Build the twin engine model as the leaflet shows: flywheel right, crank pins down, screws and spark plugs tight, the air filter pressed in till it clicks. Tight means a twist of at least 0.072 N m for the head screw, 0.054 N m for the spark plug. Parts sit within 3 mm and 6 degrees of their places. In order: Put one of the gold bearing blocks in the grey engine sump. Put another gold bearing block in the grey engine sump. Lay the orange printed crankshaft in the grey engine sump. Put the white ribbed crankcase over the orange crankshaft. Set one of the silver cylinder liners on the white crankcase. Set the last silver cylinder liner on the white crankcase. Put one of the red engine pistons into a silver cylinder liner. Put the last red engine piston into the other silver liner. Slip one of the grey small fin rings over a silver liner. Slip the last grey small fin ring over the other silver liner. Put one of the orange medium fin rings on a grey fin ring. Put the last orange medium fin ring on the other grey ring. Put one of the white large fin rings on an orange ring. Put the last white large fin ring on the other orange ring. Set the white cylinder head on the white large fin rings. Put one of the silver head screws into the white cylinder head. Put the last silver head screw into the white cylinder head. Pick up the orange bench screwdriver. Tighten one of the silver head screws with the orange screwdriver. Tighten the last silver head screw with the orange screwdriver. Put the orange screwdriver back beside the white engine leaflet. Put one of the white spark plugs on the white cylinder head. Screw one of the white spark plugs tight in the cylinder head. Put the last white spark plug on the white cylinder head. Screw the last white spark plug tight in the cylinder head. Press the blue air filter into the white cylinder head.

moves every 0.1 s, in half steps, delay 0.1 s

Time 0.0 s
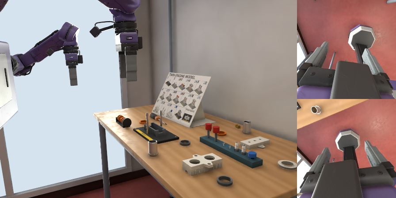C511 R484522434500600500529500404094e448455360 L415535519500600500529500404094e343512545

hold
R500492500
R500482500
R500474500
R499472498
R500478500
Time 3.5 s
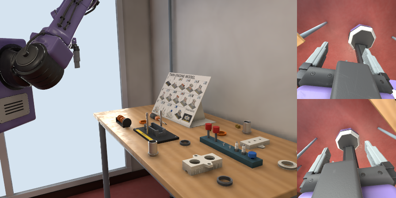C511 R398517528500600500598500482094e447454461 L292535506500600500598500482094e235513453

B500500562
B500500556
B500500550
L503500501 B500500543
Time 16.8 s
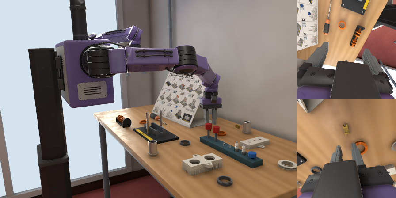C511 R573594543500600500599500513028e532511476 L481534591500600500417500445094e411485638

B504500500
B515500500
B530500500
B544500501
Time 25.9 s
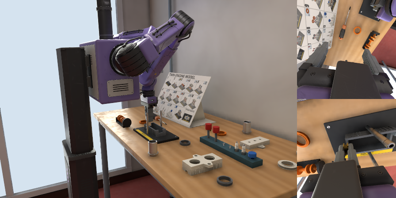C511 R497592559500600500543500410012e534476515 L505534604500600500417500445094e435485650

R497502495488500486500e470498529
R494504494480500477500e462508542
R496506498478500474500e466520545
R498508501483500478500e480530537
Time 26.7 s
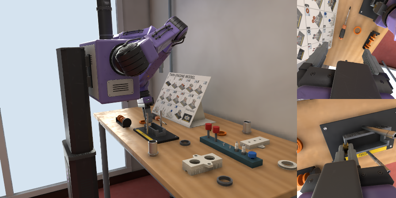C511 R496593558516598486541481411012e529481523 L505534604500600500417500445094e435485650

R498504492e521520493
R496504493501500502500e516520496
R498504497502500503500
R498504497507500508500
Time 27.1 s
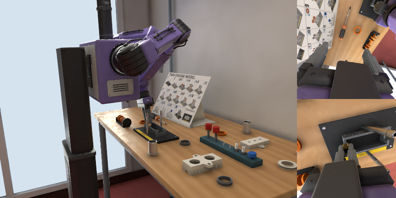C511 R496594558515598487542482411012e532484521 L505534604500600500417500445094e435485650

R499504498512500516500
R499504498516500521500
R500504500518500524500
R500506500516500521500e535508461
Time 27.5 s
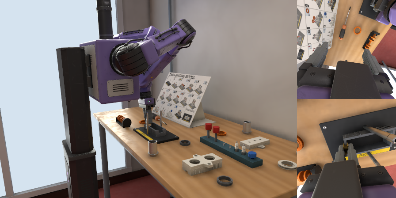C511 R496595558504600496543495410012e538485516 L505534604500600500417500445094e435485650

R500508500
R501512502
R500512500
R500512500
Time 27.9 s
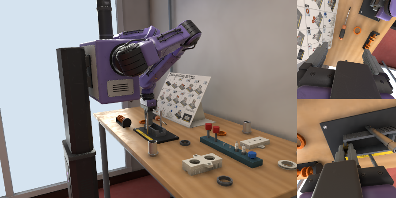C511 R496597558500600500543499410012e541486513 L505534604500600500417500445094e435485650

R500510500
R500508500
hold
hold
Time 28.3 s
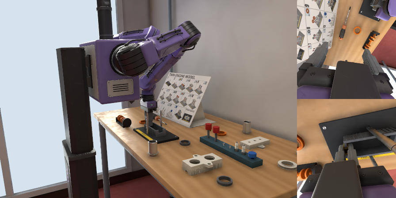C511 R496598558500600500543499410012e540487514 L505534604500600500417500445094e435485650

R500504500501500502510
R500504500501500502509
hold
hold
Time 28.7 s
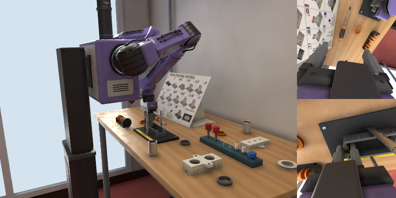C511 R496598558500600500543500410022e541487514 L505534604500600500417500445094e435485650

R500496500
R500476500
R502448499
R513410499500494500500e507452457
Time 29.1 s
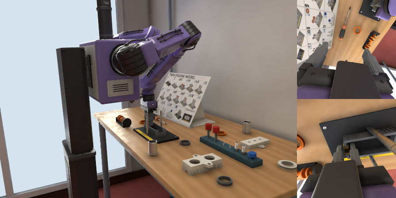C511 R496595558500600500543500410021e541485512 L505534604500600500417500445094e435485650

R530380499499484498500e517442430
R564378500500464500500e533458405
R602396497500444500500e546486391
R636434496498428501500e556522389
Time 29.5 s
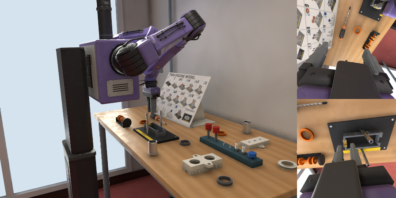C511 R505576558500600501558501418021e545477498 L505534604500600500417500445094e435485650

R657470495498418501500e554550402
R666496497497412499500e549568417
R670508495499410498500e539570427
R670512495499408498500e531570441
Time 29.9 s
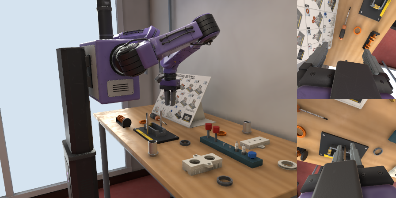C511 R535572558499600500592501461021e554487482 L505534604500600500417500445094e435485650

R670514495499410498500e523566452
R667528494499412498500e518568467
R663544494499414498500e513572483
R635574494499428498500e509574499
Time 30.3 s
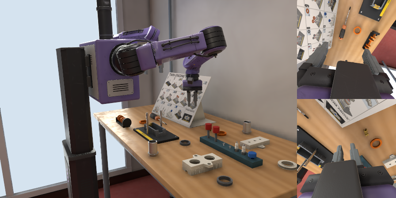C511 R562577557499600500599501511021e557498476 L505534604500600500417500445094e435485650

R600598493499446498500e506578510
R558602497499468498500
R529584497
R509554499
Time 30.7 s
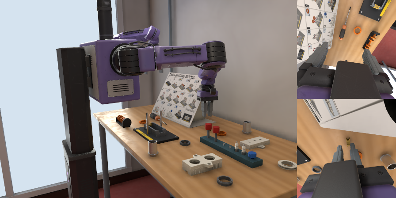C511 R572591556499600499596501529021e558509478 L505534604500600500417500445094e435485650

hold
hold
R499502498502500499500
hold
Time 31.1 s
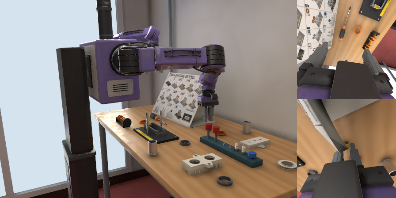C511 R572594556500600499596500530021e558511479 L505534604500600500417500445094e435485650

hold
hold
R502512492500508500507
R504526484500516500500
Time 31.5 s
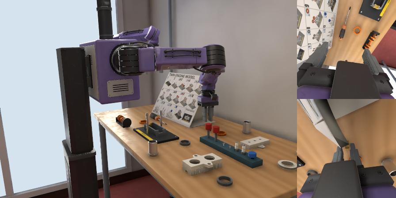C511 R572595556500600500596500528028e558511478 L505534604500600500417500445094e435485650

R504542479500518500500
R504550484500514500500e499526494
R501548490500508500500e498528501
R501538495e499524505
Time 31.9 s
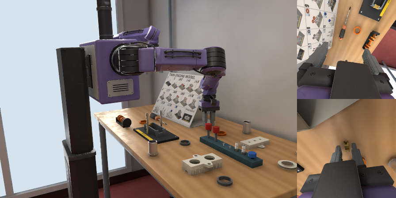C511 R573602553500600500598500520028e558515477 L505534604500600500417500445094e435485650

R499524498e498516501
Re499508498
hold
hold
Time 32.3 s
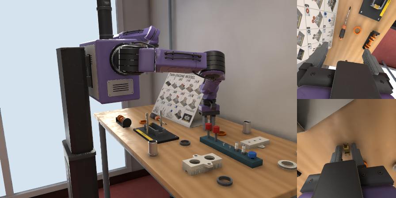C511 R573605553500600500598500520028e558517477 L505534604500600500417500445094e435485650

R500498500500500500472
hold
hold
hold
R498496501
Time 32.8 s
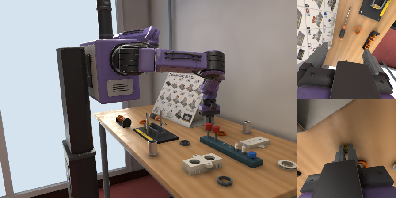C511 R573605553500600500598500520012e558516477 L505534604500600500417500445094e435485650

R491480496500506500500
R473462490500516500500
R435456475500540500500
R396460460500562500500e505454456
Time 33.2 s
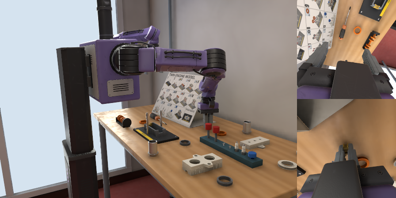C511 R567599551500600500600500506012e558512475 L505534604500600500417500445094e435485650

R367466449500578500500e500450456
R355468445498586501500e499452462
R350468443499590503500e496450470
R350468443499590503500e495452482
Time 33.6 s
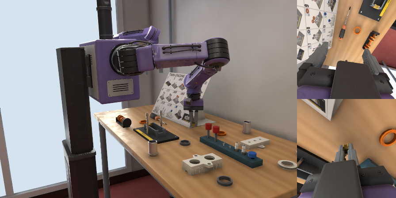C511 R546594543501600501593499464012e558504468 L505534604500600500417500445094e435485650

R350470443499590503500e494452494
R352470442499588503500e493454508
R358476445499584503500e493460525
R374484450498576501500e495470535
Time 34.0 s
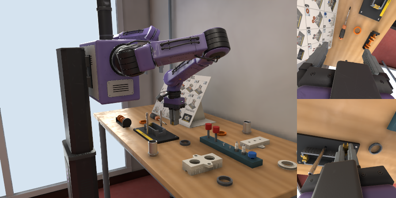C511 R521589534500600501564500423012e557496468 L505534604500600500417500445094e435485650

R411506466498554501500
R450524481498530501500
R479526491501512502500
R494516497501504502500
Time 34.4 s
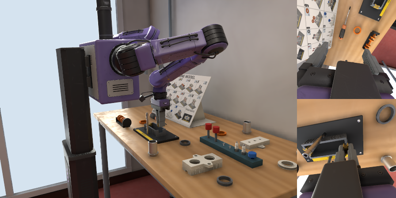C511 R510591529500600499544499410012e557496474 L505534604500600500417500445094e435485650

hold
hold
R500500500
hold
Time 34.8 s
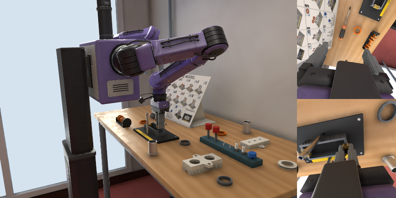C511 R510592529500600500543500410012e557496473 L505534604500600500417500445094e435485650

R502502499506500499500
R502504499521500500500
R502506499528500500500
hold
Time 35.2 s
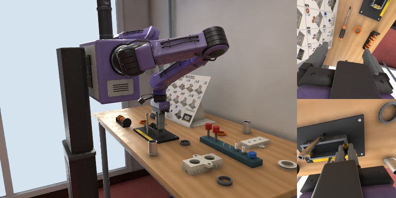C511 R510593529500600508543508410012e557498468 L505534604500600500417500445094e435485650

R500502500512500500500
hold
hold
hold
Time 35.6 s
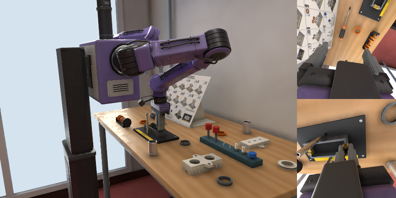C511 R510593530500599513543512411012e557499465 L505534604500600500417500445094e435485650

hold
hold
R499490498486500499500
R499482498474500499500e497468555
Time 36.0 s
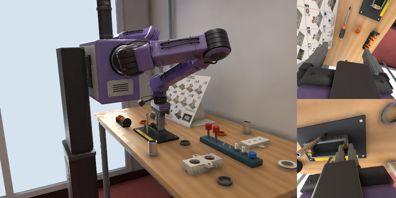C511 R510593529500599512543511410012e557498466 L505534603500600500417500445094e435485650

R498482501474500499500e497472555
hold
R497496499493500500500
hold
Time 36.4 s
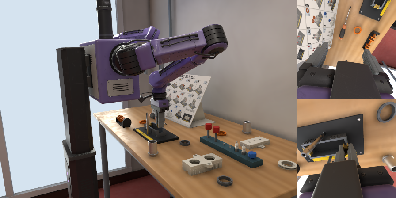C511 R510590530501600500543500410012e557495473 L505534604500600500417500445094e435485650

hold
hold
R501500502
R504500502 B499500500
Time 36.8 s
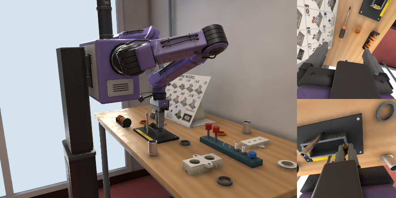C511 R510590529501600500543500410012e557495473 L505534604500600500417500445094e435485650

R506500503 B497500500
R508500502 B496500500
R509500504 B495500500
R513500506 B494500500
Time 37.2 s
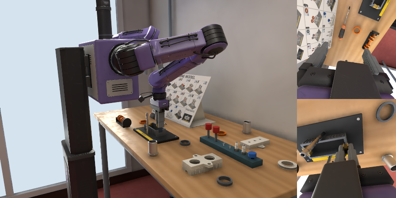C511 R510590529501600500543500410012e556495472 L504534603500600500417500445094e434485650

R517500509 B492500500
R517498509 B491500500
R519498510 B490500500
R522500510 B489500500
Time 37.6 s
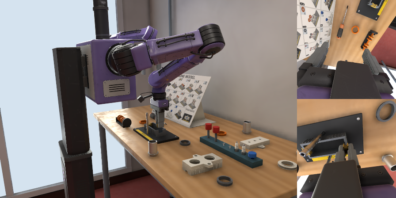C511 R509590529501600500543500410012e552494470 L500534601500600500417500445094e431485648

R526500513 B488500500
R527500515e503506489 B487500500
R530500515 B486500501
R530500515 B485500501
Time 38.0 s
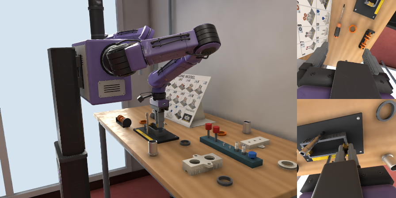C511 R509590529500600500543500410012e548495466 L496534599500600500417500445094e426485646

R534500515 B484500500
R535500517 B484500500
R535500517 B484500500
R536500519 B483500500
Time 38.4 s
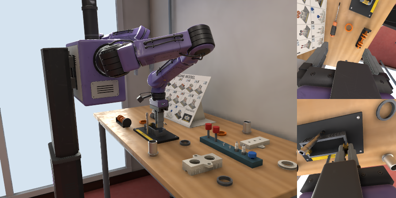C511 R509590529500600500543500410012e542495463 L489534596500600500417500445094e420485643

R538500518e501508497 B483500500
R539498519e501508497 B482500500
R538498518e501510497 B482500500
R539498519 B482500500
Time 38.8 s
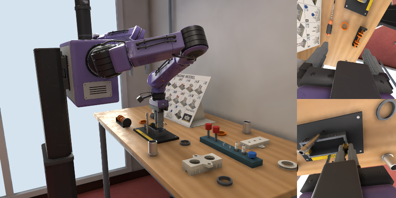C511 R509590529500600500543500410012e535496460 L483534593500600500417500445094e413485639

R539500519 B483500500
R539502519 B483500501
R536502519 B483500501
R536500519 B483500500
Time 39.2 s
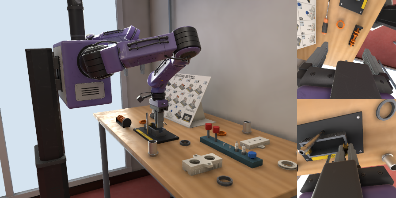C511 R509591529500600500543500410012e529497457 L476534590500600500417500444094e406485636

R533498518 B484500500
R533498518e502510503 B484500500
R532500516 B485500500
R532500516 B485500500
